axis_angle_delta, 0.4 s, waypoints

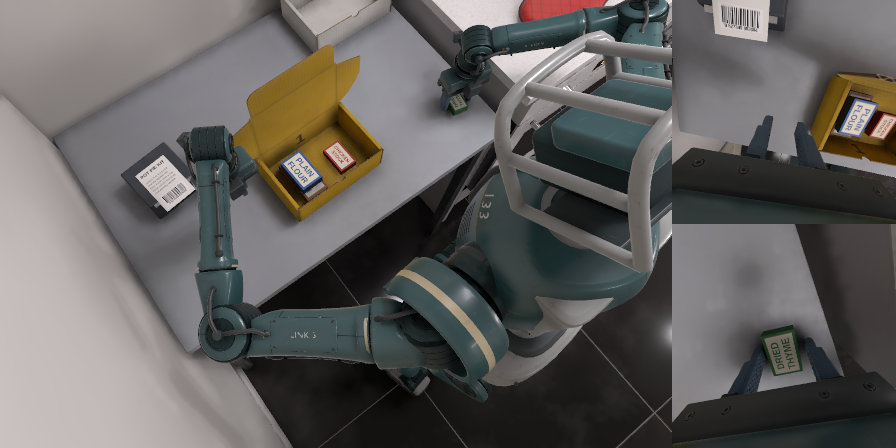R 397 -296 15, 0 -1 -100, -30 -95 1, 56. L 499 283 149, 0 0 -100, -6 -100 0, 32. Base. Camera 61 410 1121, 25 -23 -94, -67 -74 1

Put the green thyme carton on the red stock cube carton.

right position: 0.0 0.0 0.0; rotation: -0.10 -0.99 0.06 0.3; gripper: 5.0
left position: 0.0 0.0 0.0
base: 0.0 0.0 0.0
